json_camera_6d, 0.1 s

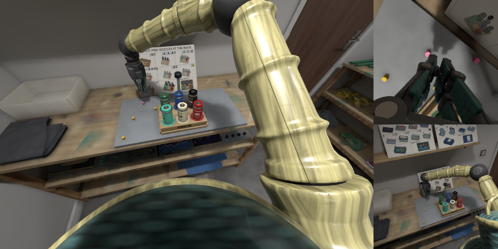R -265 -209 746, -1 63 77, 85 -41 34, 9. Camera 1379, 0 -65 -76
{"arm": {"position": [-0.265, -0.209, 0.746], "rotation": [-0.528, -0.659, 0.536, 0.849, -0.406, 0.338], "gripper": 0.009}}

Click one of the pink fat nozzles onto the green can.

{"arm": {"position": [-0.227, -0.213, 0.712], "rotation": [-0.436, -0.692, 0.575, 0.900, -0.333, 0.282], "gripper": 0.000}}
